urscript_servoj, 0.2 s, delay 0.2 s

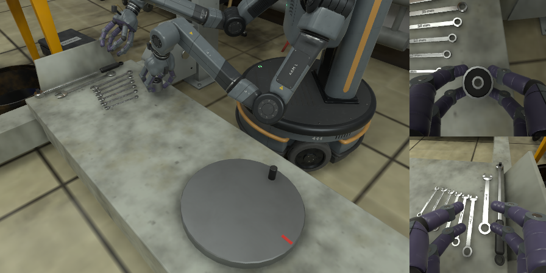R joints 41 3 -13 76 43 -76 53, 858 -49 132, 45 62 -64, 81 -59 0, 46, tips 22 -33 176, 22 32 176, -22 32 176, -22 -32 176. L joints 20 20 -26 111 37 -95 75, 646 94 47, 25 -33 -91, -80 -60 0, 32, tips 22 26 175, 22 -26 175, -22 -26 175, -22 26 175. Torso joints 83. Camera 397 1176 726, 3 -74 -67, -100 -4 0
servoj([0.7153, 0.0539, -0.2319, 1.3334, 0.7500, -1.3192, 0.9282]) # right
rq_move(177) # right
set_thumb([0.022, -0.033, 0.176]) # right
set_index([0.022, 0.032, 0.176]) # right
set_middle([-0.022, 0.032, 0.176]) # right
set_ring([-0.022, -0.032, 0.176]) # right
servoj([0.3554, 0.3529, -0.4601, 1.9418, 0.6538, -1.6513, 1.3063]) # left
rq_move(201) # left
set_thumb([0.022, 0.026, 0.175]) # left
set_index([0.022, -0.026, 0.175]) # left
set_middle([-0.022, -0.026, 0.175]) # left
set_ring([-0.022, 0.026, 0.175]) # left
set_torso([0.083])

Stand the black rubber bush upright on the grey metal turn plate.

rq_move(200) # right
set_thumb([0.022, -0.025, 0.175]) # right
set_index([0.022, 0.023, 0.174]) # right
set_middle([-0.022, 0.023, 0.174]) # right
set_ring([-0.022, -0.023, 0.174]) # right
servoj([0.1379, 0.4539, -0.2703, 2.1596, 0.6447, -1.6789, 1.3925]) # left
rq_move(226) # left
set_thumb([0.022, 0.007, 0.168]) # left
set_index([0.022, 0.003, 0.164]) # left
set_middle([-0.022, 0.003, 0.164]) # left
set_ring([-0.022, -0.004, 0.163]) # left
